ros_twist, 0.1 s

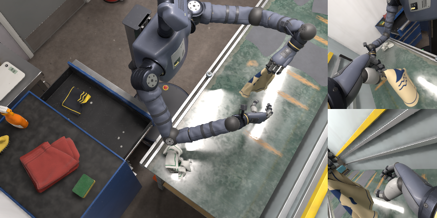R 595 27 251, -9 93 -37, 99 11 4, 41, tips 15 19 124, 21 75 125, 4 76 125, -12 76 122, -28 79 110. L 543 156 373, -3 -8 -100, 33 94 -9, 0, tips 13 -51 120, 22 -57 125, 3 -58 125, -12 -53 122, -28 -55 110. Base. Camera 485 -710 1581, -21 32 -92, 86 52 -2

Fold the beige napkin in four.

right_twist: {linear: {x: -0.017, y: 0.131, z: -0.022}, angular: {x: 0.12, y: 0.11, z: 0.09}}
right_gripper: {position: 0.035}
right_thumb: {thumb_x: 0.009, thumb_y: 0.063, thumb_z: -0.010}
right_index: {index_x: 0.000, index_y: -0.023, index_z: -0.004}
right_middle: {middle_x: 0.000, middle_y: 0.000, middle_z: 0.000}
right_ring: {ring_x: 0.000, ring_y: 0.000, ring_z: 0.000}
right_little: {little_x: 0.000, little_y: -0.016, little_z: 0.000}
left_twist: {linear: {x: 0.000, y: 0.000, z: 0.000}, angular: {x: 0.00, y: 0.00, z: 0.00}}
left_gripper: {position: 0.000}
left_thumb: {thumb_x: 0.000, thumb_y: 0.000, thumb_z: 0.000}
left_index: {index_x: 0.000, index_y: 0.000, index_z: 0.000}
left_middle: {middle_x: 0.000, middle_y: 0.000, middle_z: 0.000}
left_ring: {ring_x: 0.000, ring_y: 0.000, ring_z: 0.000}
left_little: {little_x: 0.000, little_y: 0.000, little_z: 0.000}
cmd_vel: {linear: {x: 0.000, y: 0.000}, angular: {z: 0.00}}
